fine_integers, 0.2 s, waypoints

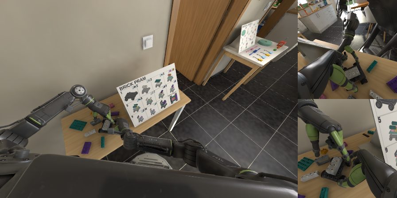R 310 265 792, -1 73 -68, 100 1 0, 52, tips 18 1 124, 16 92 126, 6 44 65, -10 42 58, -22 41 53. L 310 308 851, -31 0 -95, 0 100 1, 72, tips 15 12 123, 16 -105 124, 7 -44 74, -10 -40 66, -21 -39 60. Base. Camera 94 11 1423, 59 6 -81, 11 -99 0
30995,26545,79157,-17313,-17435,-7465,5216,1774,81,12421,1593,9187,12580,629,4407,6492,-1043,4204,5810,-2162,4105,5298,31010,30775,85062,12,-28238,-71,7151,1491,1195,12304,1555,-10546,12379,651,-4366,7420,-1013,-4003,6607,-2148,-3889,5960,0,0,0

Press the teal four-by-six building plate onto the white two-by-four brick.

31016,26420,78641,-17385,-17492,-7379,3692,1302,884,12477,1619,8439,12586,625,4409,6572,-1064,4216,5771,-2068,4086,5337,31236,31034,85196,322,-28275,-20,7145,1490,1236,12344,1557,-10563,12408,568,-4347,7413,-1019,-4043,6605,-2068,-3909,5943,-2,-1,3
